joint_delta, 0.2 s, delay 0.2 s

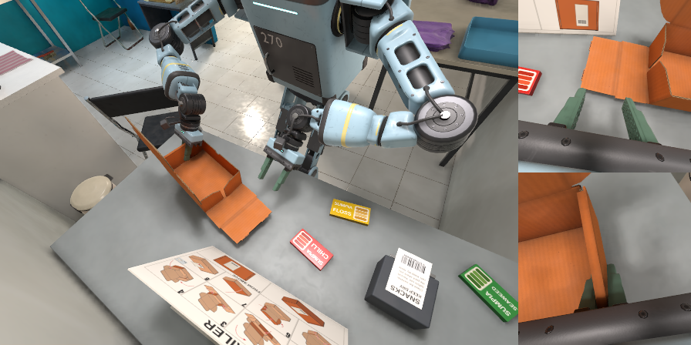R joints 89 29 -99 98 39 -71 84, 542 -119 57, 50 -3 -87, -2 -100 2, 9. L joints 81 59 -98 134 12 -73 89, 440 231 111, 70 -2 -71, -4 -100 -1, 54. Torso joints 470. Base. Camera 701 539 700, -36 -48 -80, -70 70 -11

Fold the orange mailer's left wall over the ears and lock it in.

R499506500501500515490491 L382503474425298549593500 B500500500
